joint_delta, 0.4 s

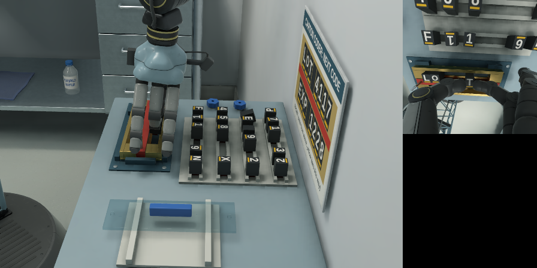R joints -24 47 -7 105 8 34 64, 655 198 56, -8 -4 -100, 62 -78 -1, 12, tips 0 -19 158, 30 109 169, 0 16 160, -30 109 169. Torso joints 628. Base. Camera 1296 -446 572, -54 66 -52, 77 64 2

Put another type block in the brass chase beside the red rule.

R526491524538515424475488t500502499i500500500m500497499r500500500 B500500500
